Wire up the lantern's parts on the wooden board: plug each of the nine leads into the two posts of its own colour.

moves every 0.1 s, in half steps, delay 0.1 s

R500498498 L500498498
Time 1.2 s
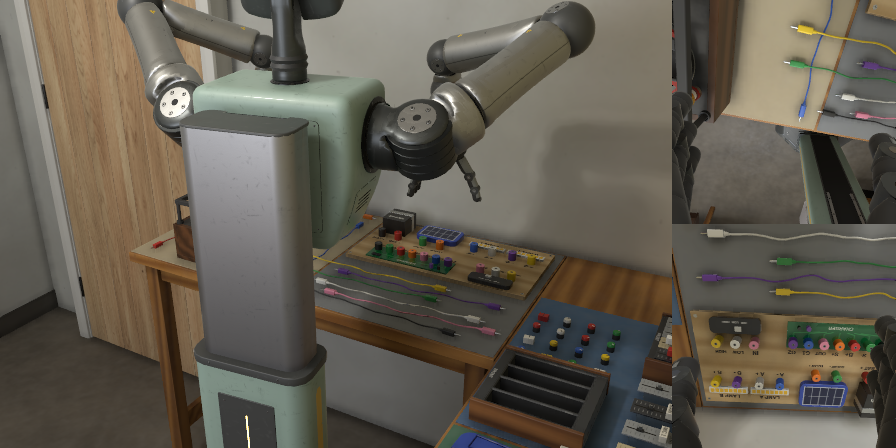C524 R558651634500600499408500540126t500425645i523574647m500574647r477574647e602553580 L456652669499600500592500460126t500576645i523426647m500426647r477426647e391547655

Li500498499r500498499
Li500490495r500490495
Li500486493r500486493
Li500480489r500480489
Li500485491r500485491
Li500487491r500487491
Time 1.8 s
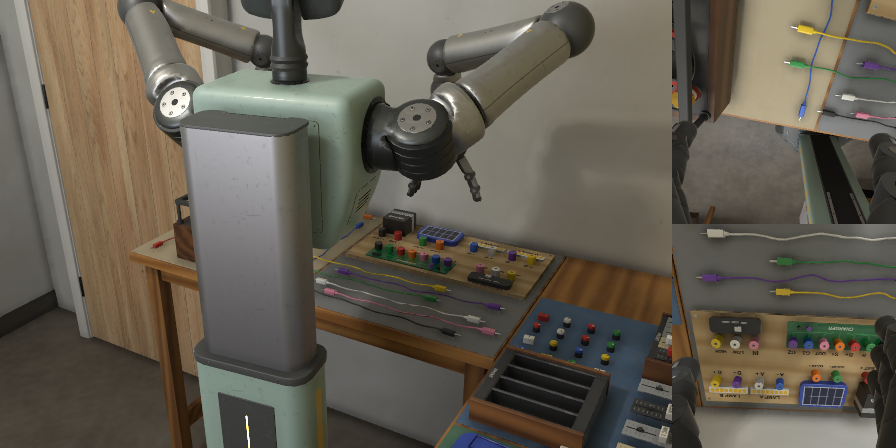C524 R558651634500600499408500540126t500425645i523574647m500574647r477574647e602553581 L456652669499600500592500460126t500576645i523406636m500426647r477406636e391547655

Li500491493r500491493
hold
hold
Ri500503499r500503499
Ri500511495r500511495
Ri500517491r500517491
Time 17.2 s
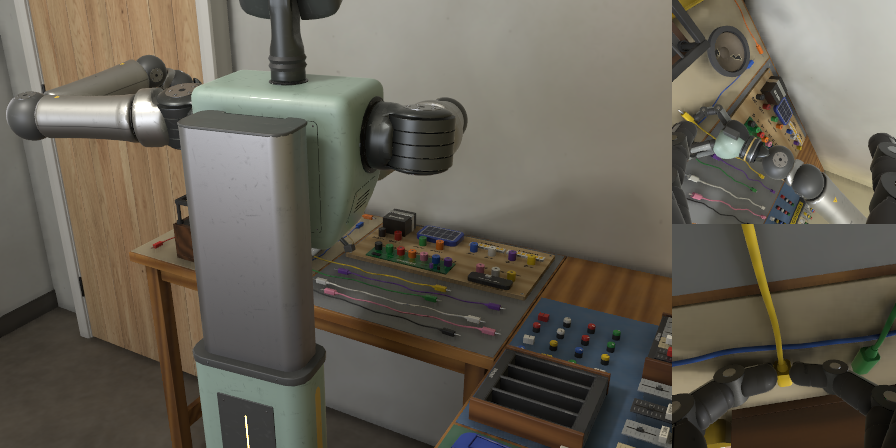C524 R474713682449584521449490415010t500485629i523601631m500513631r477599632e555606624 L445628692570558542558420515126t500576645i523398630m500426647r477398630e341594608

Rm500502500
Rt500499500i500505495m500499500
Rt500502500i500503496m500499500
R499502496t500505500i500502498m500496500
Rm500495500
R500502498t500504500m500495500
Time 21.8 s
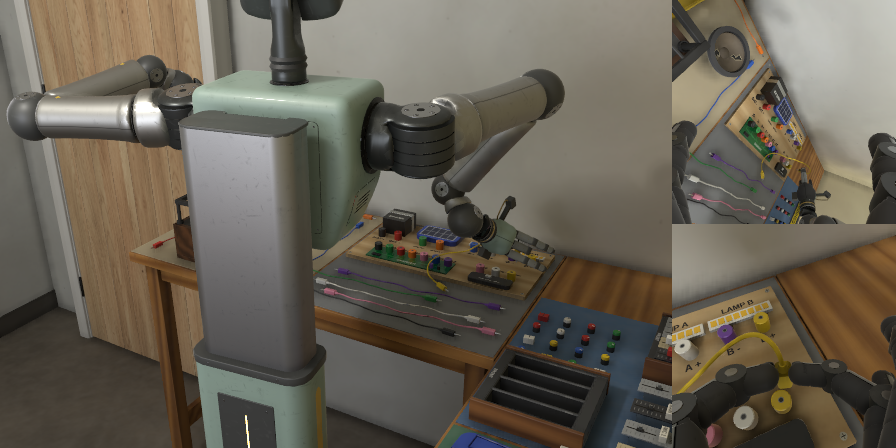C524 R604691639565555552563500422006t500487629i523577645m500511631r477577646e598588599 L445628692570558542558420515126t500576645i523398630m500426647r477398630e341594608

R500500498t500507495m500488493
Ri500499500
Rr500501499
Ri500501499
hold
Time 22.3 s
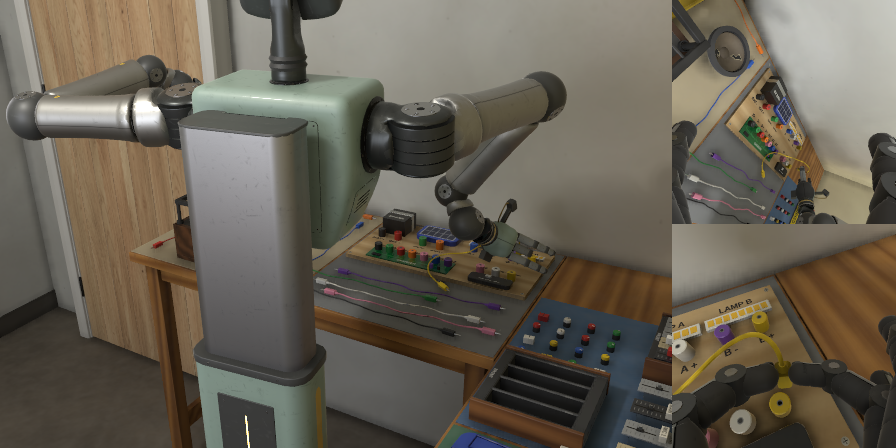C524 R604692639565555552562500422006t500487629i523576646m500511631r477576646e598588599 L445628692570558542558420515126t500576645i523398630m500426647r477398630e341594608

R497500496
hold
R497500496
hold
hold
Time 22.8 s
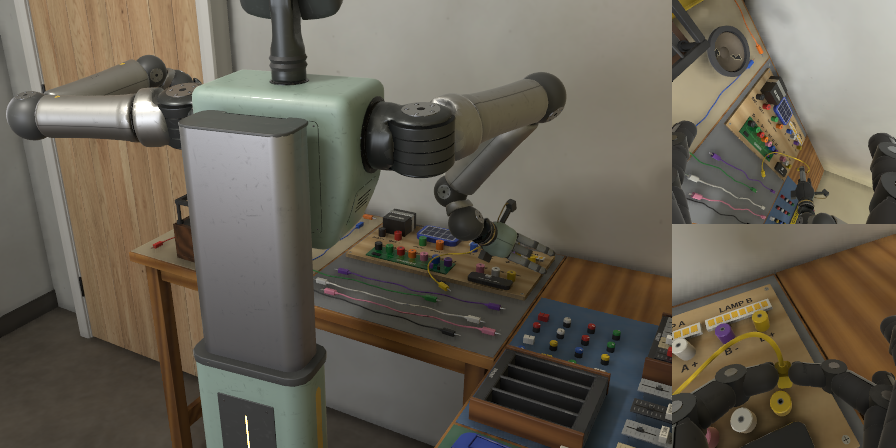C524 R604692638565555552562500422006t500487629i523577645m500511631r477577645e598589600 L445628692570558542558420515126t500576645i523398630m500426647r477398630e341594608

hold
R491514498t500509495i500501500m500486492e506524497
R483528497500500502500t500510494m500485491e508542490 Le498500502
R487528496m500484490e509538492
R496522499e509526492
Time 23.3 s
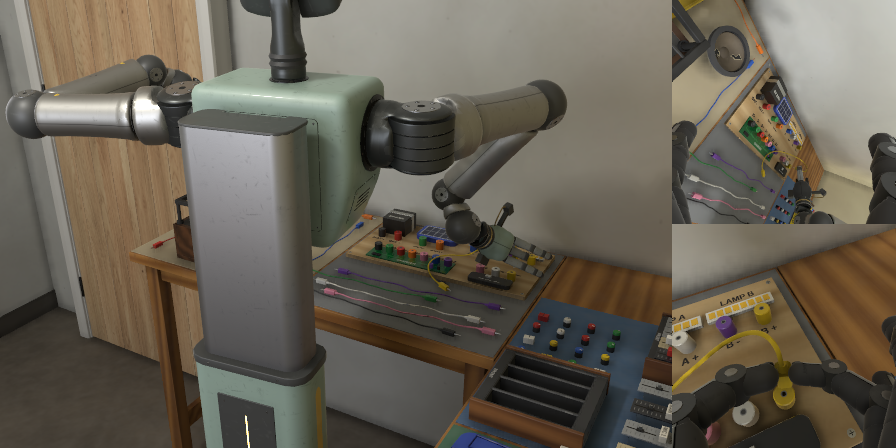C524 R602696638565556552562500422006t500487629i523578645m500511631r477577645e599596598 L445629692570558542558420515126t500576645i523398630m500426647r477398630e341594608

R500522498e510522488
R499528496e510524486
R501522496t500512493m500481488e504514491
Rt500514491m500478485e500502500
Rt500516489m500476482
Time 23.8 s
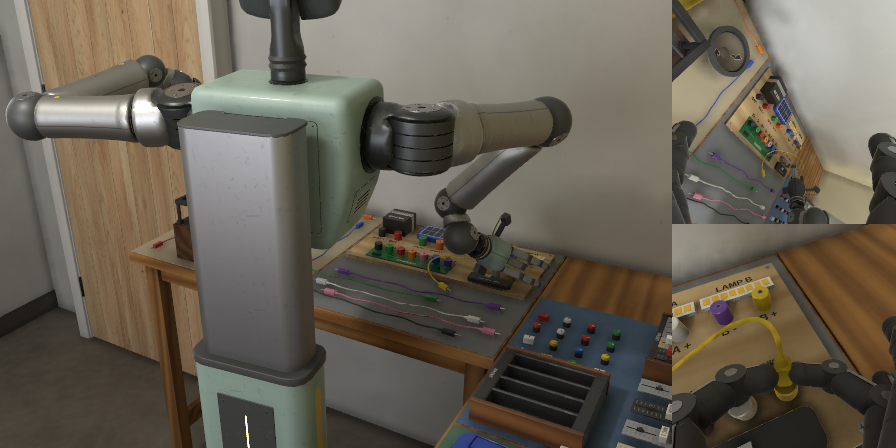C524 R601701639565555552563500422006t500487629i523578645m500511631r477577645e601600595 L445628692570558542558420515126t500576645i523398630m500426647r477398630e341594608

Rt500517488m500473480
Rt500519486m500471476
Rt500520485m500470475
Rt500513492m500480487
R502502498t500502499m500496499e505502495
R502500498498500500500t500499500m500500501e510502490
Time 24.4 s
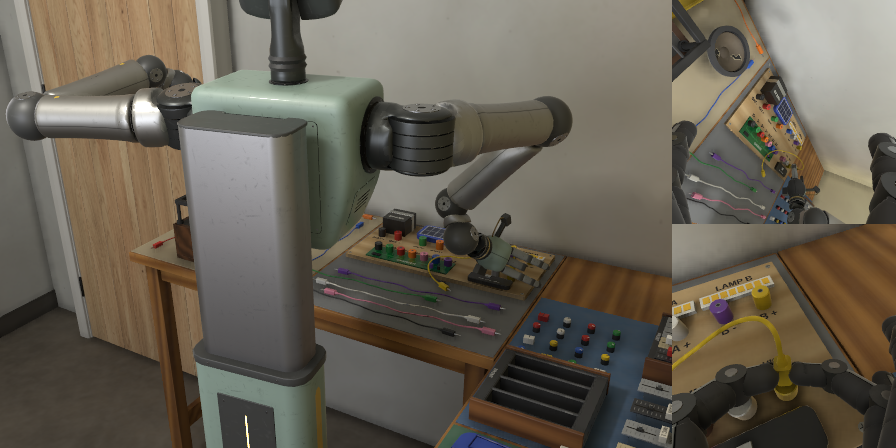C524 R601701639565556552563500422006t500487629i523578645m500511631r477577645e602600594 L445628692570558542558420515126t500576645i523398630m500426647r477398630e341594608

R504498499m500501500e509498492
R506498501t500498500e507496493
Rm500502500
Rt500497500i500502499m500503500r500502499
Rm500503500
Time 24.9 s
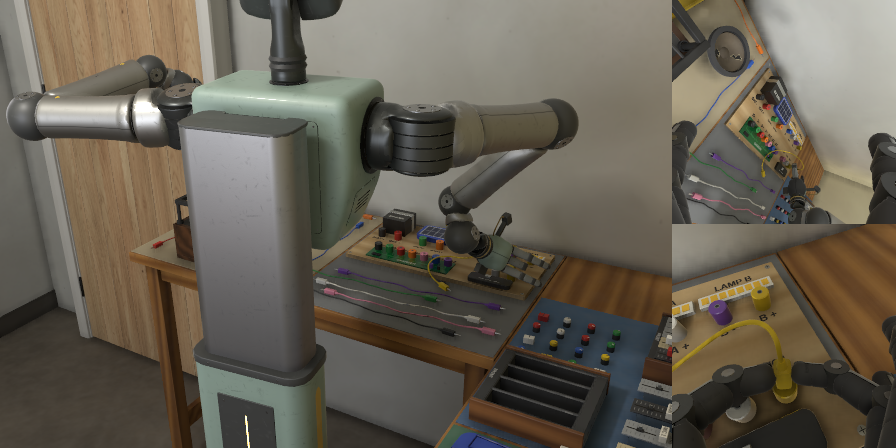C524 R602701639565556552563500422010t500485629i523578645m500513631r477577645e603600592 L445628692570558542558420515126t500576645i523398630m500426647r477398630e341594608

Rt500498500m500502500
Rt500501500i500524484m500496499r500524485
R500500498t500501500m500495499r500524485e503502495
R500502498i500518487m500495500e506506491
R499504496m500499500e506508491
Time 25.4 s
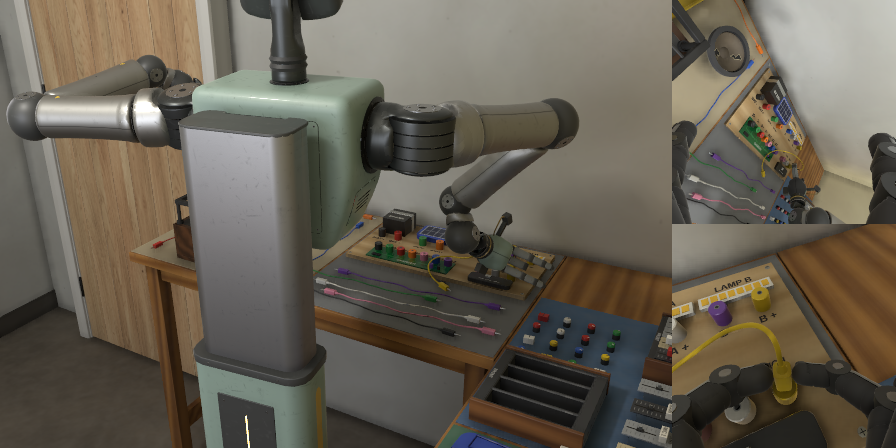C524 R602701639565556552563500422010t500484629i523599632m500512630r477599632e604601591 L445628692570558542558420515126t500576645i523398630m500426647r477398630e341594608

R497508496t500507497i500500501m500491495r500501499e503510493
R497516494t500514492i500495504m500480486r500497503e500512498
R497520494t500520487i500494505m500472477r500493505e498512500
R497522492t500518488i500492507r500494505e498514498
R499518494t500518488i500495504m500471477r500494505e498510498
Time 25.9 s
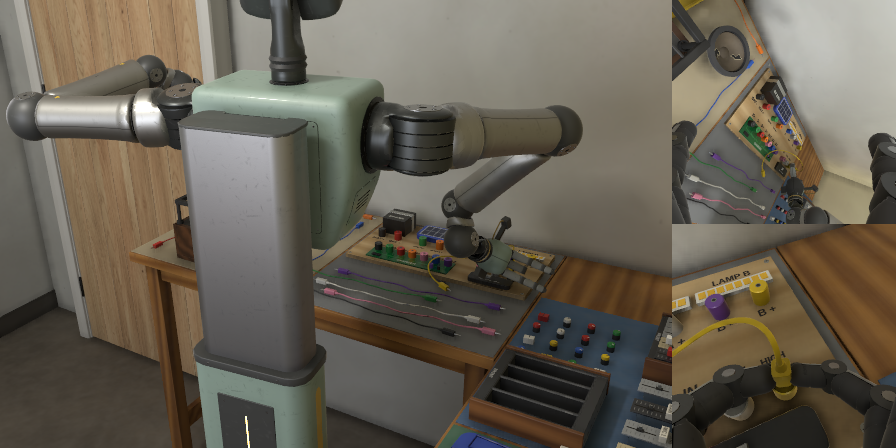C524 R602704639565556552563500422006t500486628i523595636m500511629r477597634e605604589 L445628692570558542558420515126t500576645i523398630m500426647r477398630e341594608

R499516494i500497502r500493505
Rt500518488i500497502
Rr500494504
Ri500497502r500494504
hold
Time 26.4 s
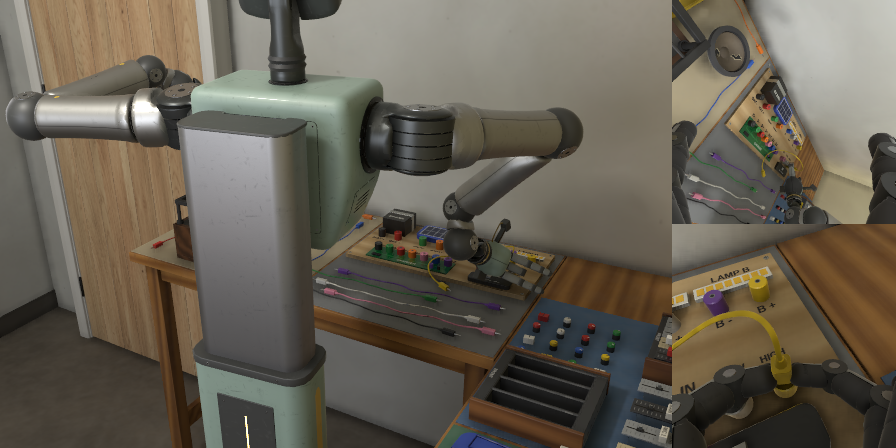C524 R602705639565556552563500422006t500487628i523590639m500511630r477589640e605604589 L445629692570558542558420515126t500576645i523398630m500426647r477398630e341594608

R499508494
R501510494
R503512495
R504514497
hold
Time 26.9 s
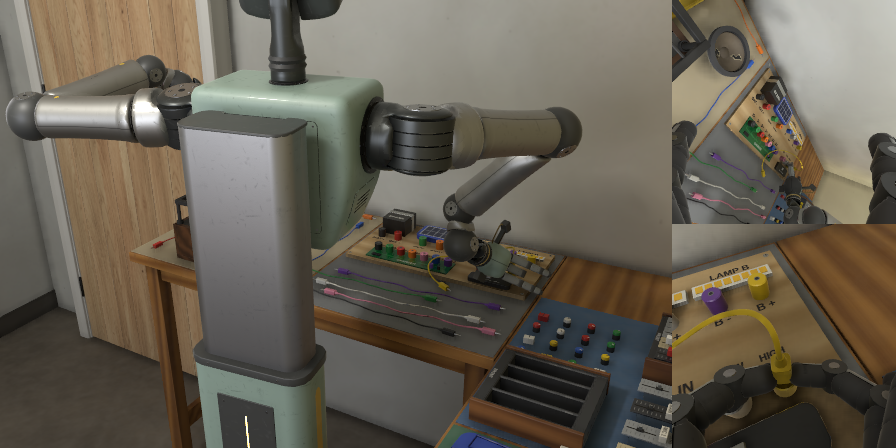C524 R602705639565556552563500422006t500487628i523588641m500511630r477585643e605604590 L445628692570558542558420515126t500576645i523398630m500426647r477398630e341594608

R505512493
R507512493
hold
R507512495
hold
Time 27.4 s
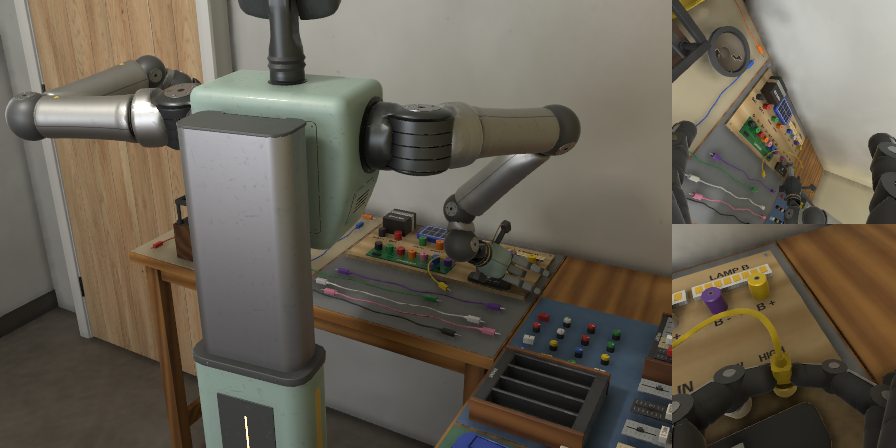C524 R602705639564556552563500422006t500486628i523588641m500511630r477585643e604603590 L444629692570558542558420515126t500576645i523398630m500426647r477398630e341594608

hold
R503506495t500515490m500476483
R502500498t500506497m500489495
R500498498t500499500m500499500
R499498496m500501500
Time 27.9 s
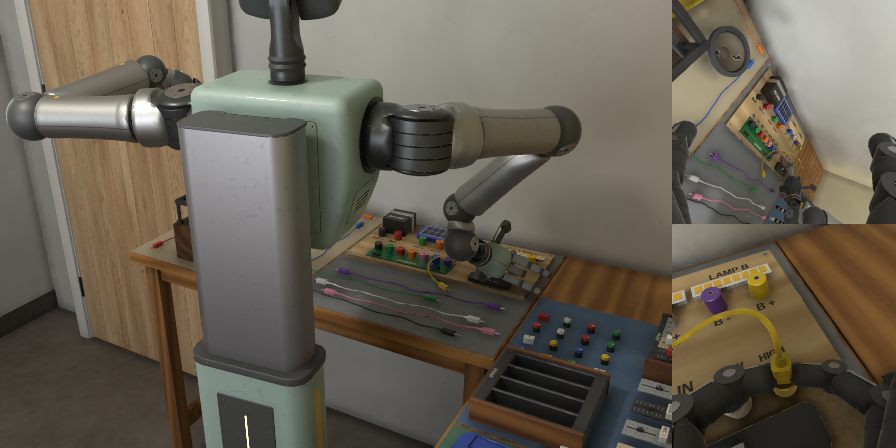C524 R602705639564556552563500422006t500486628i523588641m500511630r477585643e605604589 L445628692570558542558420515126t500576645i523398630m500426647r477398630e341594608

R490496488t500499500
R478492480t500499500m500501500e518548456
R469488475t500497500m500502500e526578422
R469486473t500498500i500507495m500504500r500509494e523592402
R468486471i500511492e514586396
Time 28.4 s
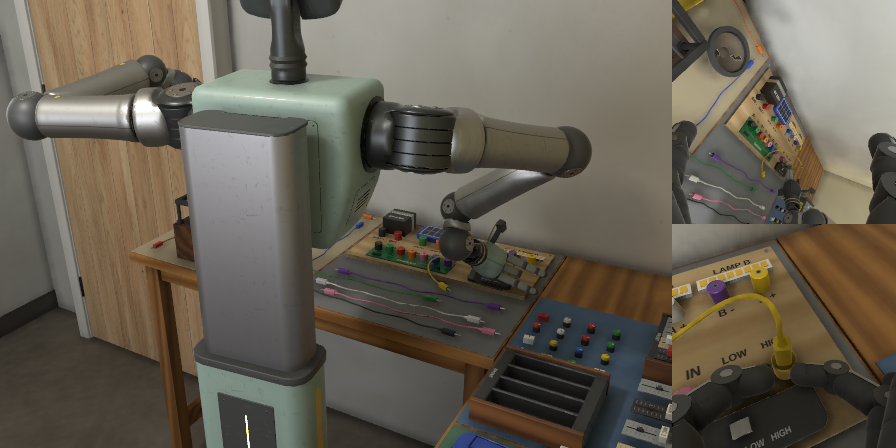C524 R597703635564557552563500422011t500484628i523588641m500513630r477585643e610619573 L445628692570558542558420515126t500576645i523398630m500426647r477398630e341594608

R470484471i500511491r500510493e506562411
R478484478499500504500t500499501r500509493e503532440
R485488486495500507500i500504497r500509493e507510458
R488490492494500509500r500507494e507506460
R488492492494498511500e500514457
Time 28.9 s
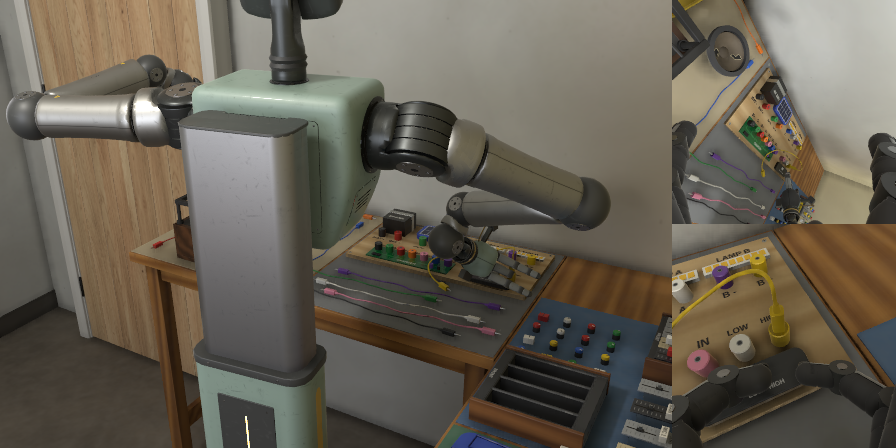C524 R591700630563560549562499422016t500482629i523597634m500516630r477600632e611629554 L445628692570558542558420515126t500576645i523398630m500426647r477398630e341594608

R488490492494498511500i500504496e495524450
R486490492492498512500i500504496e485538438
R488490492492500512500e473548432
R485488497494498509500i500502498e457562433
R490486492494500509500e442574427
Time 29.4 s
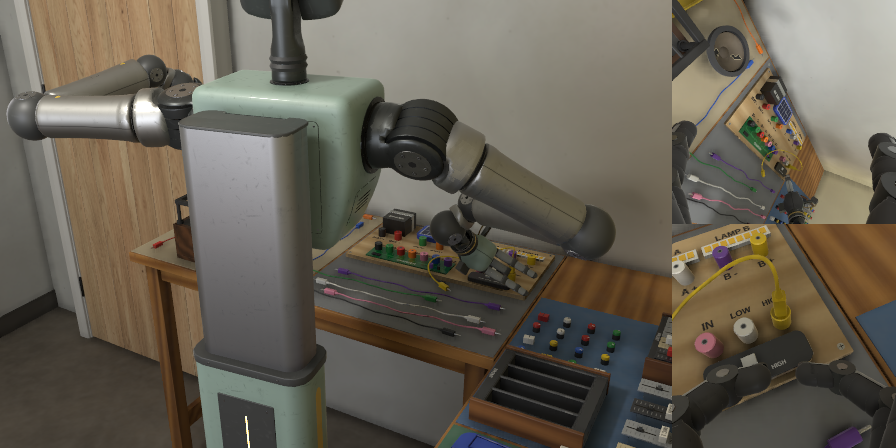C524 R588698628555570545563500422016t500482629i523598633m500516630r477602629e605642537 L445628692570558542558420515126t500576645i523398630m500426647r477398630e341594608

R492478481493500507500e421582421
R485468472495500507500i500502498e402582422
R482462467497500505500e397572435
R483464473503500495500e471516473
R487474482513502483500e578444526
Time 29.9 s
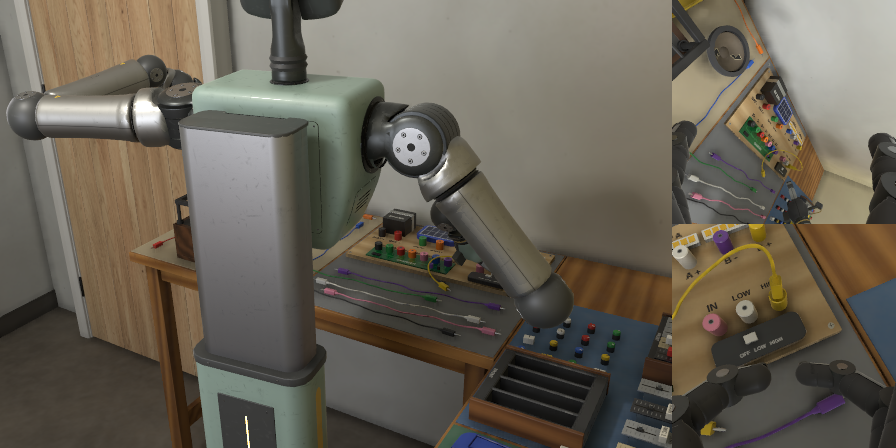C524 R583692622550576542563501422016t500482629i523595635m500516630r477602629e584659519 L445628692570558542558420515126t500576645i523398630m500426647r477398630e341594608

R495482483518502476500e610416557
R501486482518502476500i500505496e574438558
R499486484515500481500
R496490489512500486500
R497494492i500504496
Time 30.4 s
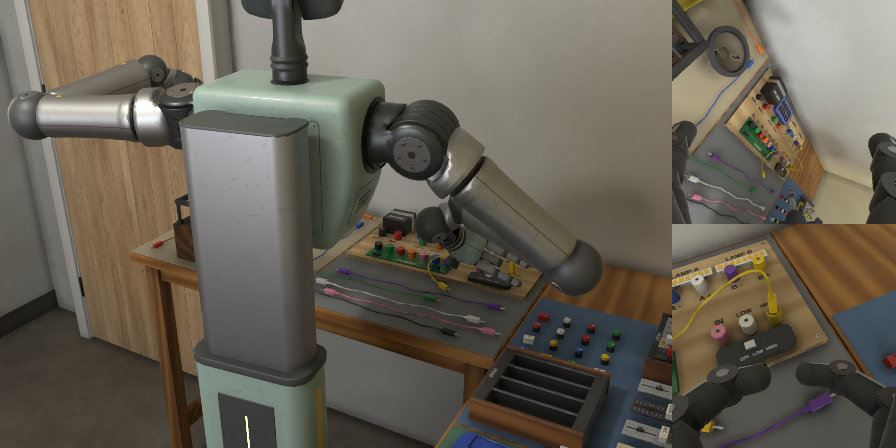C524 R582687618563558551563500422016t500482629i523599633m500516630r477602629e601646531 L445629692570558542558420515126t500576645i523398630m500426647r477398630e341594608

R499498496502500498500i500503497
Ri500503497
R502500500
hold
hold
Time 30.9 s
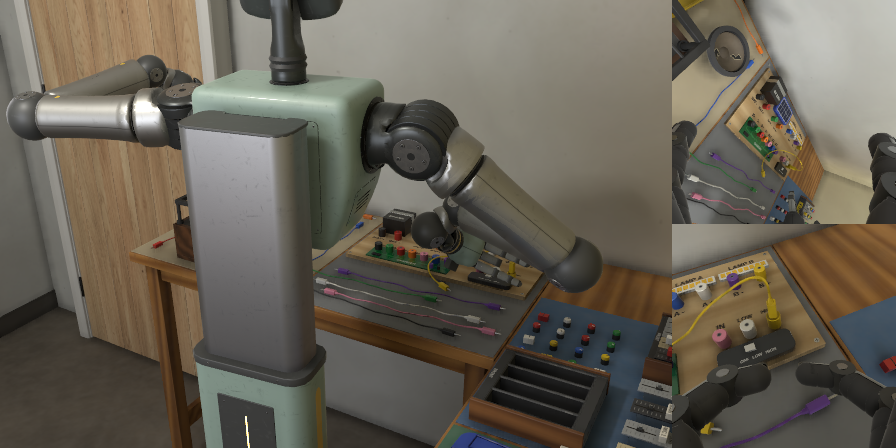C524 R582686618564556552563500422016t500482629i523599632m500516630r477602629e601646531 L445628692570558542558420515126t500576645i523398630m500426647r477398630e341594608

hold
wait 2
B500500498
B497499488
R502498500 B494498471
B490496455
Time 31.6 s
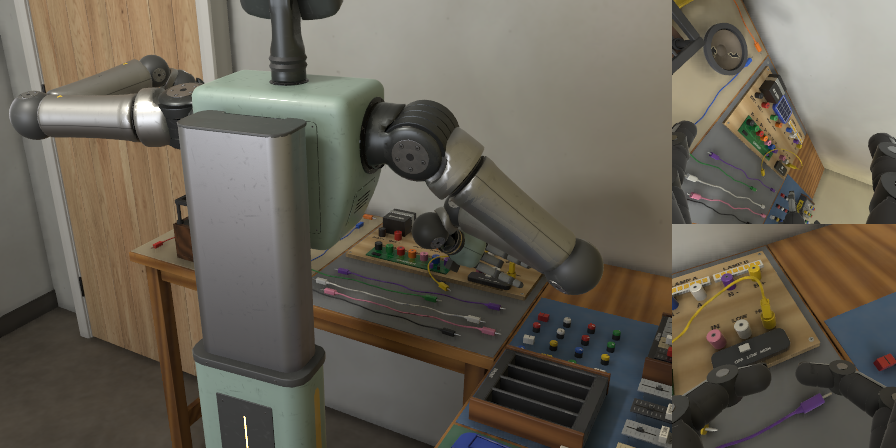C524 R584686613567556549559500420016t500482629i523599632m500516630r477602629e600647525 L450629692572558539558420512126t500576645i523398630m500426647r477398630e344594612

B488495443
R501500496 B486495436
B486496436
B487496441
B490496453
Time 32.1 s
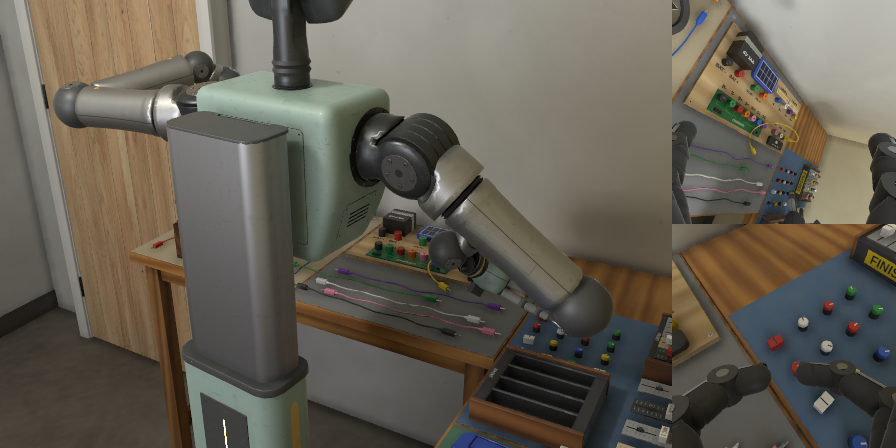C524 R595686578576556533540500408016t500482629i523599632m500516630r477602629e590646490 L483628685579558522560420499126t500576645i523398630m500426647r477398630e360594632

B493497467
B497499484
hold
hold
hold
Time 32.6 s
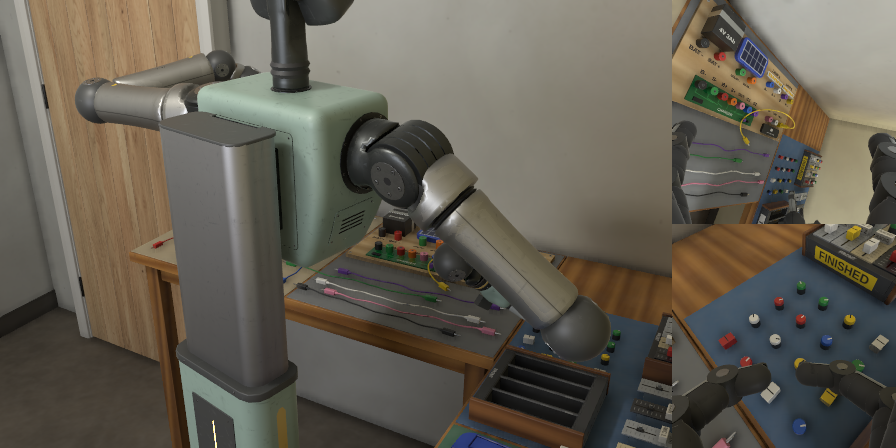C524 R597686569578556528534500406016t500482629i523599632m500516630r477602629e586647481 L491629683580558517559420495126t500576645i523398630m500426647r477398630e366594637

hold
hold
hold
hold
hold
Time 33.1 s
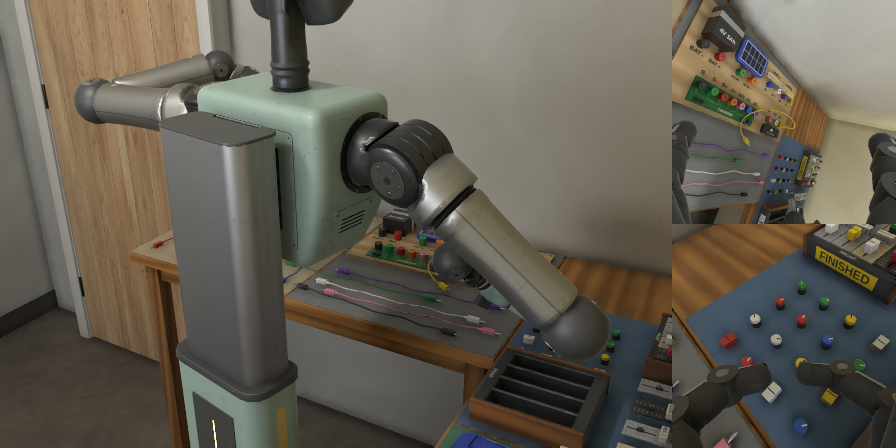C524 R596686569578556528534500406016t500482629i523599632m500516630r477602629e586647481 L491628683580558517559420495126t500576645i523398630m500426647r477398630e366594637

R500478498
R500458498
R499452496
R499456496
R500472498
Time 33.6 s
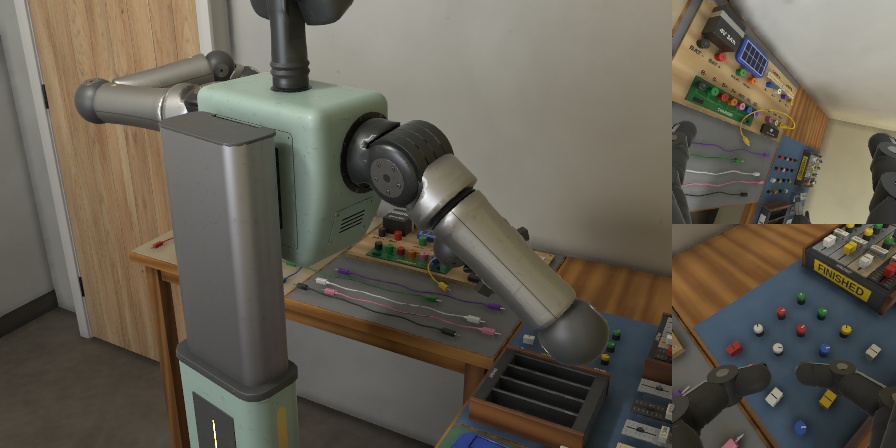C524 R596677569578556528534500406016t500482629i523599632m500516630r477602629e584646476 L491628682580558517559420495126t500576645i523398630m500426647r477398630e366594637

R500490498
hold
hold
hold
R500498500
R501498504502498502500
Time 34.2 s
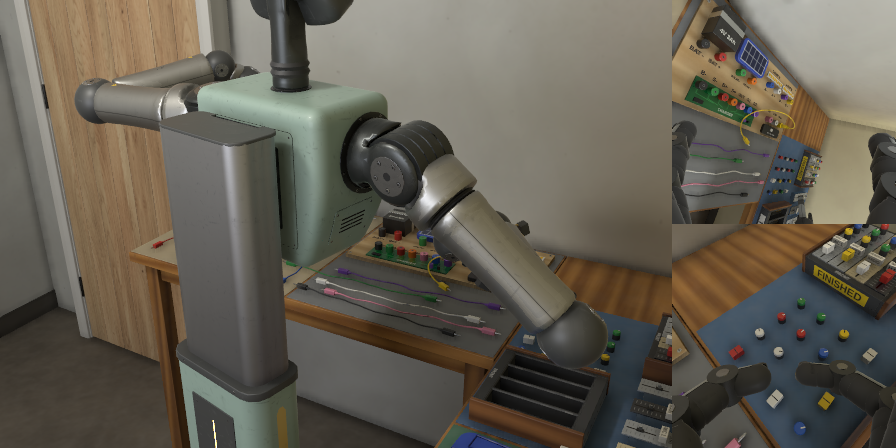C524 R596676569578556528534500406016t500482629i523599632m500516630r477602629e583646476 L491628683580558517559420495126t500576645i523398630m500426647r477398630e366594637

R501498508502496502500
R504498513502494502500e517484505
R506498519505492503500e526476507
R508496523505492505500e526474507
R509496525505490507500e528470507
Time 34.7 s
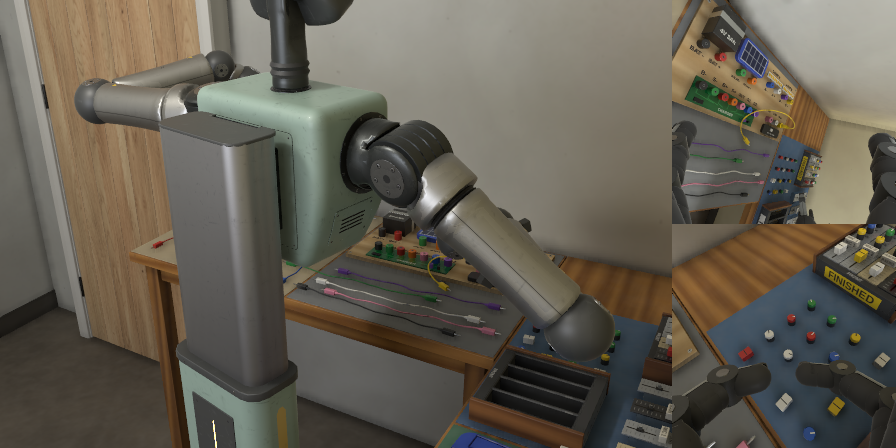C524 R597676573575557534539504408016t500482629i523599632m500516630r477602629e588642477 L491628683580558517559420495126t500576645i523398630m500426647r477398630e366594637

R511494525506488509500e533462504
R511494525506488509500e534458506
R513492526506488509500e534454508
R516490523506488511500e533448504
R520490519504488513500e533444500
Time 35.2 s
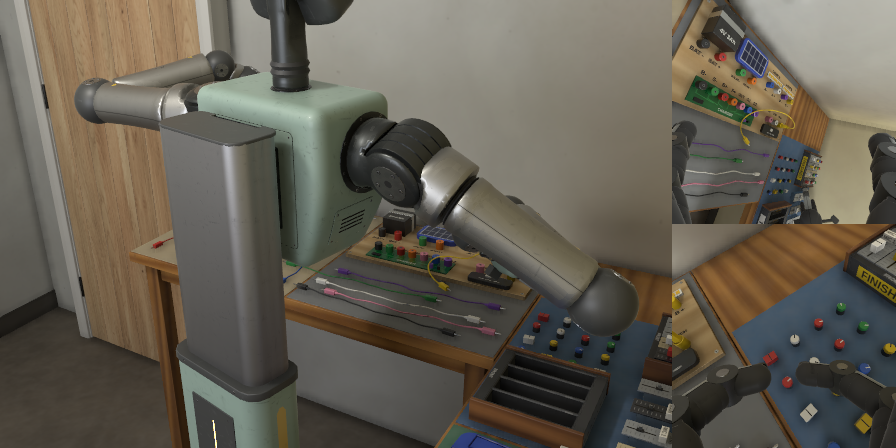C524 R601674581566560544548512413016t500482629i523599632m500516630r477602629e597631479 L491628683580558517559420495126t500576645i523398630m500426647r477398630e366594637

R521488514505490515500e528440497
R524486510505492515500e523434492
R525484506503494516500e523434490
R528480499503496518500e514436485
R529478493504498520500e506436479
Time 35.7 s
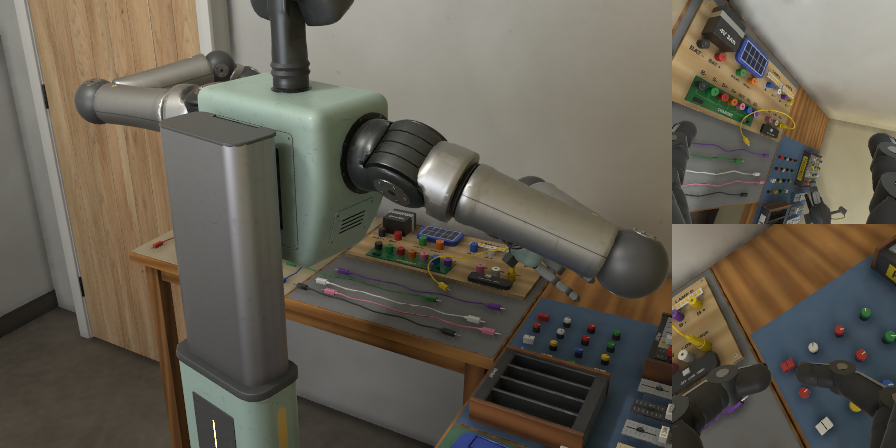C524 R607671585554567551552522417016t500482629i523599632m500516630r477602629e603613476 L491628683580558517559420495126t500576645i523398630m500426647r477398630e366594637

R528476489504498522500e501438471
R526472485504500522500e497442472
R525470479504504524500e494448469
R522468478507506525500e488456466
R520466476507506525500e485462464
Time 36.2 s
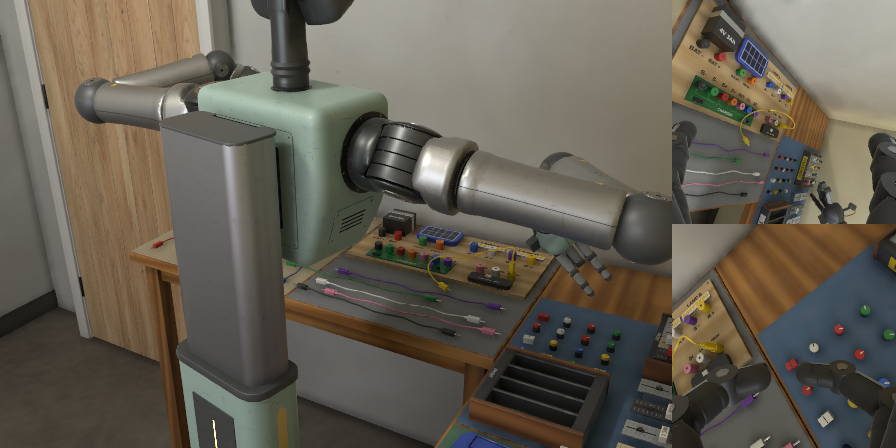C524 R614664581540575553544535418016t500482629i523599632m500516630r477602629e602598468 L491628683580558517559420495126t500576645i523398630m500426647r477398630e366594637

R516466475509506525500e481464465
R512464475511506525500
R508462476511506526500
R504464477511506526500
R502466479511506525500
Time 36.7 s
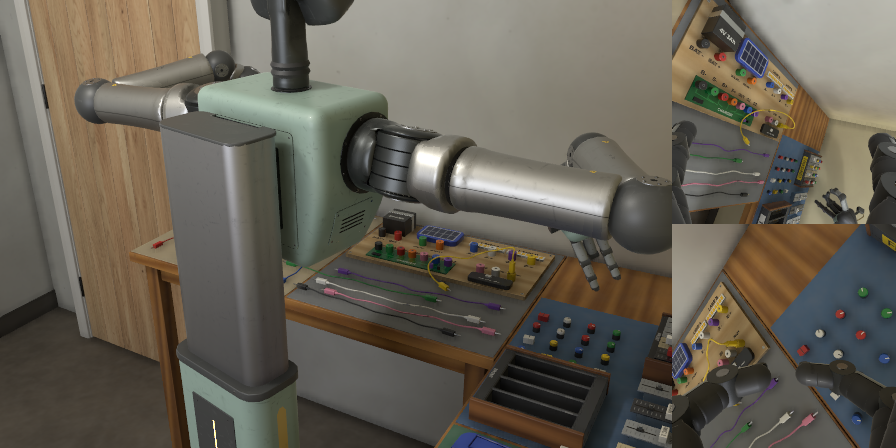C524 R617655575524577558529552419016t500482629i523599632m500516630r477602629e595591458 L491628682580558517559420495126t500576645i523398630m500426647r477398630e366594637

R499466482512504522500e476496470 Le502500502
R495468485512502520500
R493470485512502520500
R494472487511502518500
R494478489509502515500
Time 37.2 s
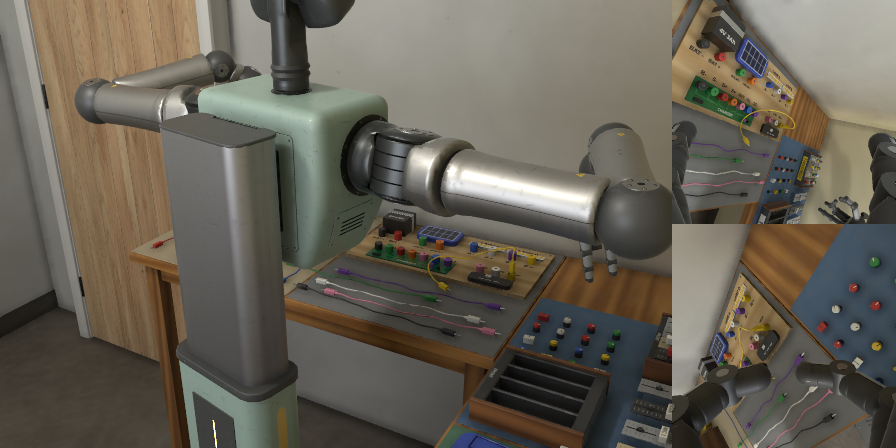C524 R616646571511574566514565425016t500482629i523599632m500516630r477602629e589590450 L491628683580558517559420495126t500576645i523398630m500426647r477398630e366594637

R492480491508502513500e490506488
R493484495506500509500
R495488497505500505500
R497496494503500504500
R497496496
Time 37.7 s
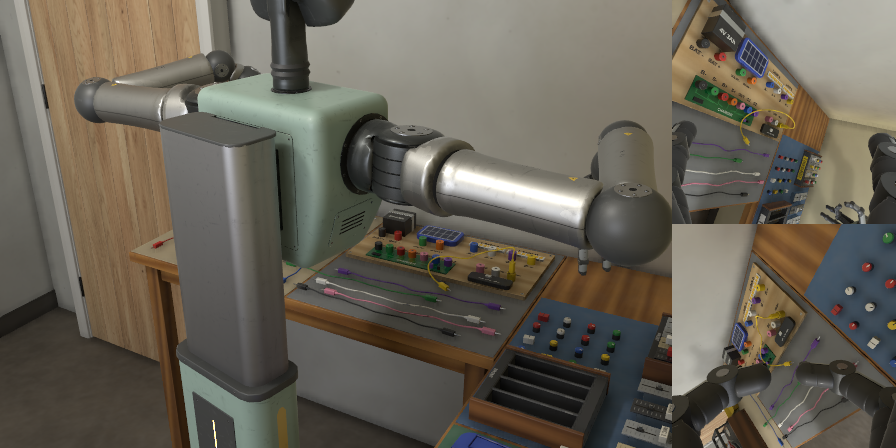C524 R615642569505571570507570429016t500482629i523599632m500516630r477602629e586590448 L491628682580558517559420495126t500576645i523398630m500426647r477398630e366594637

hold
hold
hold
L512506490499500504500t500497500m500504500
L529518480496502511500t500493500m500507500
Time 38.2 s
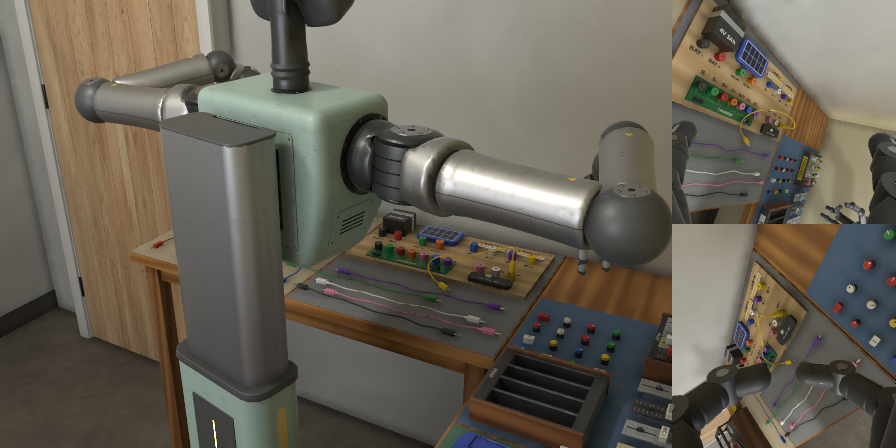C524 R615642569505571570507570429016t500482629i523599632m500516630r477602629e586590448 L492629682579559517560420496126t500575645i523398630m500427647r477398630e367594638

L553532468493504520500t500490500m500510500
L572544458491504528500t500489500m500510500
L583550452490506532500t500491500m500510500
R500500498 L586552450490506532500t500492500m500510500
L586552448490506532500t500494500m500511500e651480594
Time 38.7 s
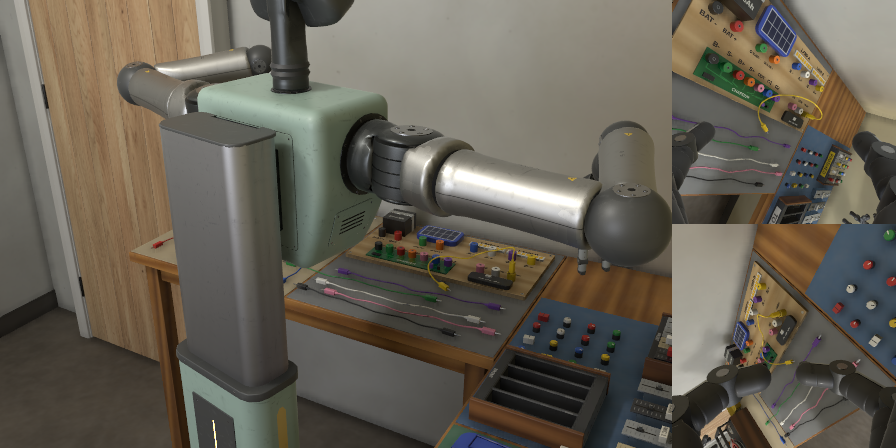C524 R615642570505571570507570429016t500482629i523599632m500516630r477602629e586590448 L511642671562578507578438498101t500561646i523398630m500443647r477398630e391589663

L586552446489508530500t500494499m500511500e658480577
L586554446491508526500t500494499m500511498e656482555
Re502504502 L588556445490508524500t500493499m500511493e654496541
L588554447491508520500t500492499m500511489e651502523
L588556445491508516500t500491499m500511486
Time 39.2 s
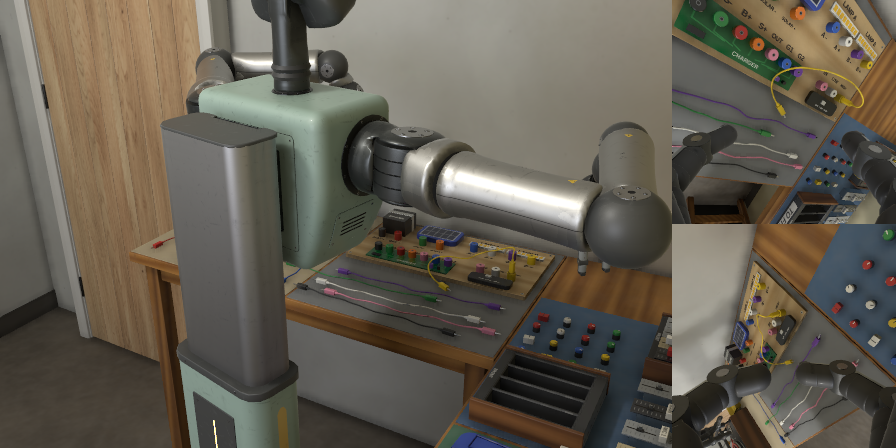C524 R615642569505571571507570429016t500482629i523599632m500516630r477602629e586590448 L534657657541591496591459497073t500552645i523398630m500461641r477398630e433586677

L588560445490508512500t500491496m500510490
L588556445489510508500t500490493m500510495
L584558448489510506500t500491490m500510498
L586558448486508503500t500490488m500510500
L586556448484508501500t500491490
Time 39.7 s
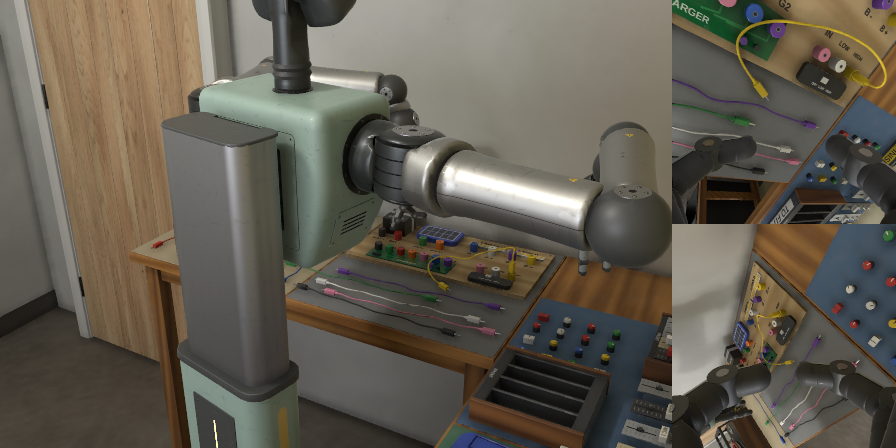C524 R615642569505571570507570429016t500482629i523599632m500516630r477602629e586590447 L559674642532593483594466493043t500537635i523398630m500477631r477398630e465594674

L586558450484508501500t500491494m500505500
L583558452484508501500t500493498m500505500
L581562453482508501500t500494500
L569566467484506501500t500494501
L558566481486504499500t500494501
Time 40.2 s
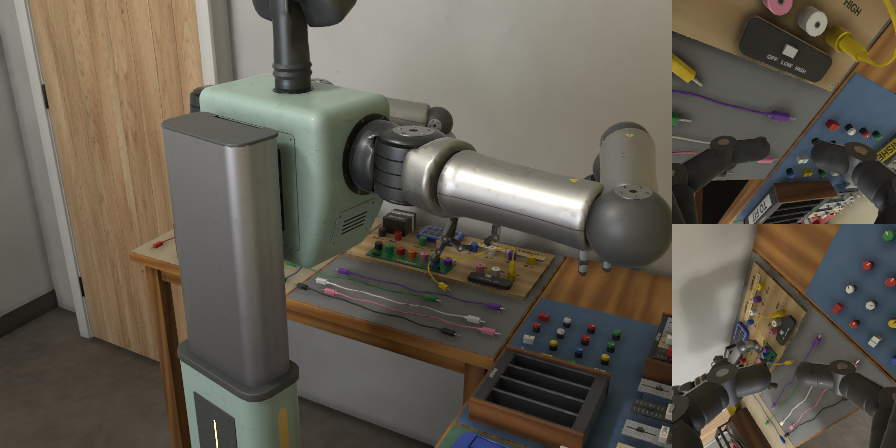C524 R615642569505571570507570429016t500482629i523599632m500516630r477602629e586590447 L581691629527590465594468491025t500526629i523398630m500483631r477398630e489605661

L534550496t500495500
L515532505t500495500
L503516506t500495500
Lt500499499m500502499
Lt500497497i500502501m500507496r500502501
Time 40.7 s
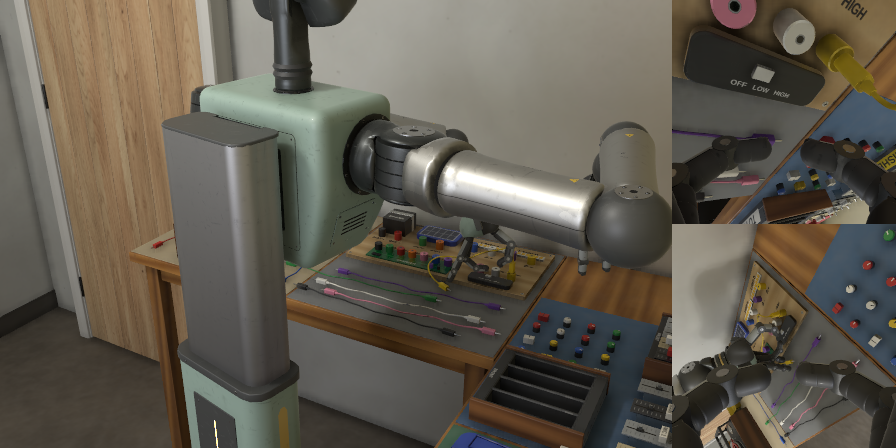C524 R615642569505571570507570429016t500482629i523599632m500516630r477602629e586590447 L587700628528588462594467491018t500520629i523398630m500484631r477398630e495610655

Lt500498500i500500499m500500499r500499499
Lt500498500i500498498m500498501
Li500498498
L496498503
L494498503i500497497
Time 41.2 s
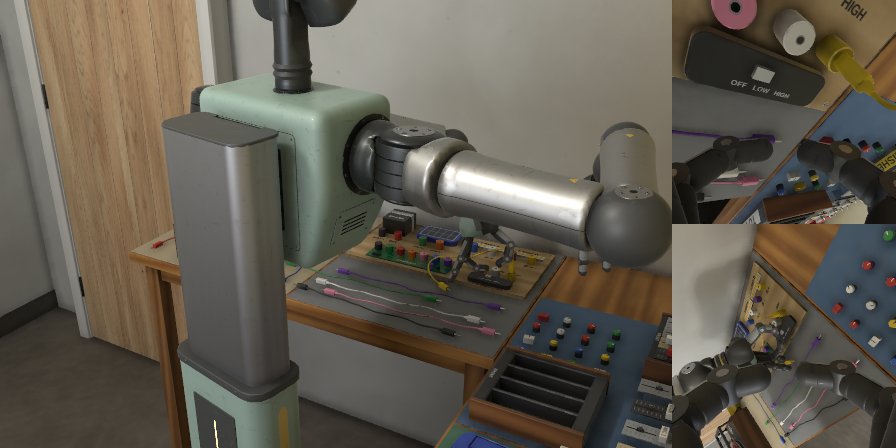C524 R615642569505571570507570429016t500482629i523599632m500516630r477602629e586590447 L587700628528588462594467491016t500518629i523402633m500484631r477399630e495610655

Li500497498
hold
Li500496496
hold
L498500500
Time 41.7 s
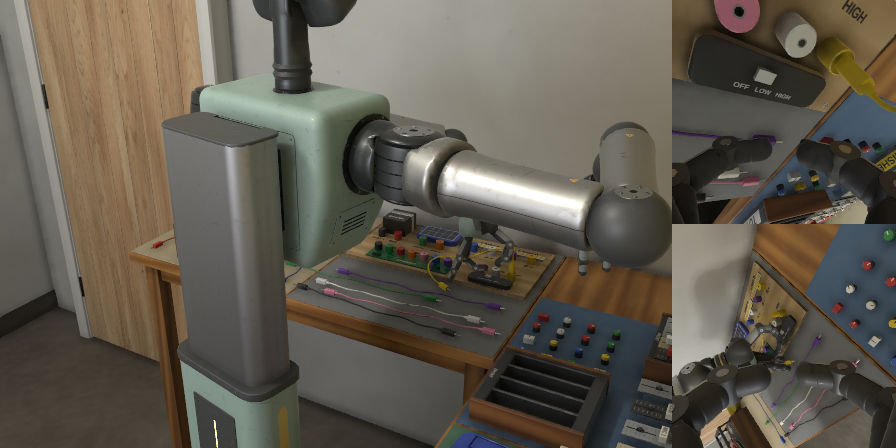C524 R615642569505571570507570429016t500482629i523599632m500516630r477602629e586590447 L587700629528588462594467491016t500518629i523399630m500484631r477399630e495610655

L498504500
L496508499
L496510499
L496510501
L498510500
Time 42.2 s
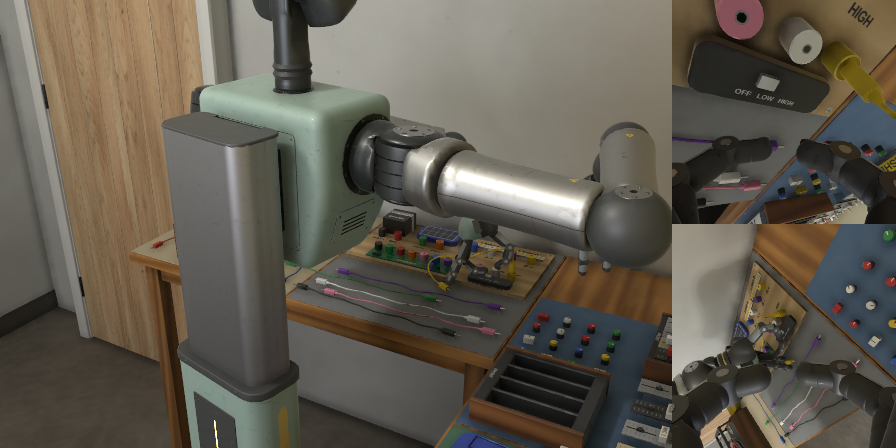C524 R615642569505571570507570429016t500482629i523599632m500516630r477602629e586590447 L587702629528588462594467491016t500518629i523398629m500484631r477399630e495611655

L498510498
L498510498
L496508501
L496508501
L496508501
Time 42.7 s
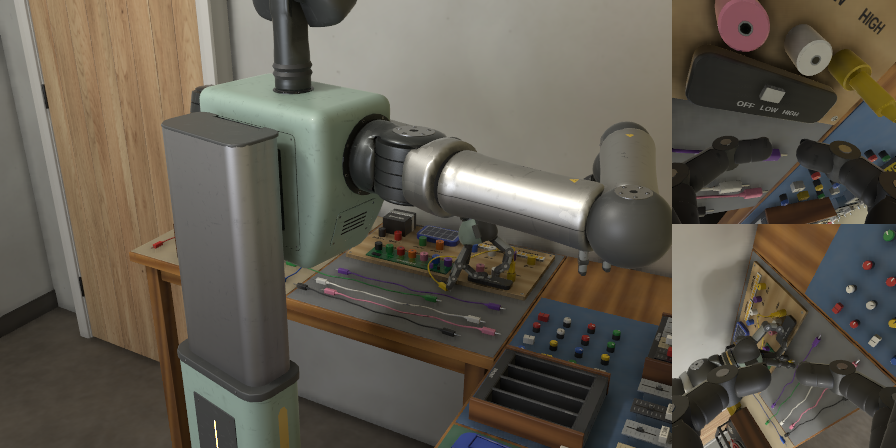C524 R615642569505571570507570429016t500482629i523599632m500516630r477602629e586590447 L587705629528588462594467491016t500518629i523397629m500484631r477399630e496613654

L498506498i500501501
L496498499
hold
hold
hold
